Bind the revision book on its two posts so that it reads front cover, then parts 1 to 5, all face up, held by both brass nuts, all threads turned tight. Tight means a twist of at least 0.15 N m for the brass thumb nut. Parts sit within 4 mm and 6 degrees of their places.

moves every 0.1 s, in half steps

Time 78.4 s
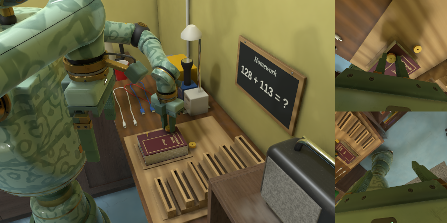C534 R464591359499600500492499400110e422547302 L491670467501600499568499426025e465605535

L500500500501618498500
L500500500501618498500
L500500500501620498500
L499500502500620500500
L499500502500620500500
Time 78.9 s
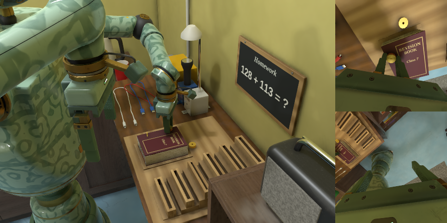C534 R464591359499600500492499400110e422547302 L491670467501600499463500407025e468598534

L499500502500618500500
L500500500500618500500e513466494
L500500500500620500500
L499500502500620500500
L499500502500620500500
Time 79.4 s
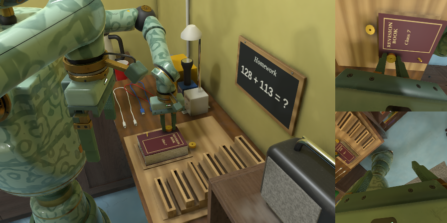C534 R464591359499600500492499400110e422547302 L491670467501600499400501493025e471589533

L499500502500618500500
L499500502500618500500
L499500502500620500500
L499500502501620498500
L499500502501618498500
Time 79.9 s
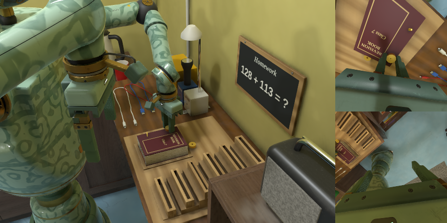C534 R465591359499600500492500400110e422547302 L491670467501600499450501587025e474582530

L499500502500610500510
L499500502500570500500
hold
L500500500500504500500
hold
